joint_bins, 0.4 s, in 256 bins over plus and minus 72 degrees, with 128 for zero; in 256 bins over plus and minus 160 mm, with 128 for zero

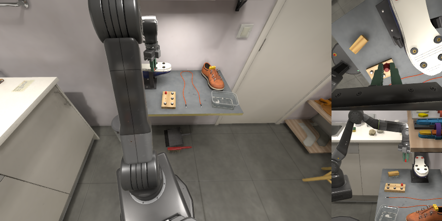R joints 15 36 63 0 81 -62, 582 -213 197, 0 0 -100, 72 -69 0, 15. Torso joints 409. Camera -96 -29 608, 61 -24 -75, -36 -93 0

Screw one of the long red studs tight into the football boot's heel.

120 141 104 128 139 107 0 128
